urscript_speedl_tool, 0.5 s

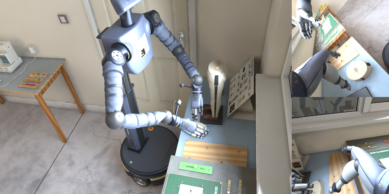R 121 1184 985, 43 76 48, 75 0 -67, 96, tips 15 -23 117, 21 117 118, 4 117 119, -13 117 115, -28 114 95. L 145 1293 1191, 11 99 -3, 28 0 96, 96, tips 15 12 123, 24 -106 124, 6 -107 125, -10 -40 66, -22 -39 59. Base. Camera 1477, -10 68 73, 99 15 0

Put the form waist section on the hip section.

speedl(in_tool([0.000, 0.000, 0.000, 0.00, 0.00, 0.00]), a=5) # right
rq_move(0) # right
set_thumb([0.000, 0.000, 0.000]) # right
set_index([0.000, 0.000, 0.000]) # right
set_middle([0.000, 0.000, 0.000]) # right
set_ring([0.000, 0.000, 0.000]) # right
set_little([0.000, 0.000, 0.000]) # right
speedl(in_tool([0.036, -0.018, 0.159, 0.00, -0.09, 0.01]), a=5) # left
rq_move(0) # left
set_thumb([0.000, 0.000, 0.000]) # left
set_index([0.000, 0.000, 0.000]) # left
set_middle([0.000, 0.000, 0.000]) # left
set_ring([0.000, 0.000, 0.000]) # left
set_little([0.000, 0.000, 0.000]) # left
set_base([0.000, 0.000, 0.000])
